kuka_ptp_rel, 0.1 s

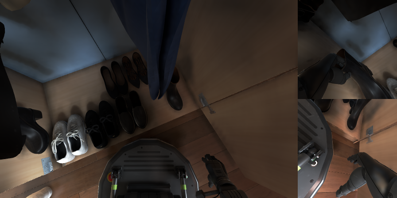R joints -40 10 5 122 0 -35 5, 113 -288 171, -34 -13 -93, 94 1 -34, 96, tips 15 -12 123, 21 104 125, 4 106 125, -13 106 122, -28 102 104. L joints -14 13 64 129 54 -56 -14, 310 550 407, 21 17 -96, -89 -37 -26, 0, tips 15 -44 123, 23 -58 125, 6 -61 124, -10 -43 56, -22 -42 50. Torso joints 8. Base. Head 0 46. Camera 310 1 872, 24 0 -97, 0 -100 0

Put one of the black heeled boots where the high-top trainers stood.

L: GRIP(0.0)
SET_base({forward 0.3, left 0.1, turn_left 0.00})
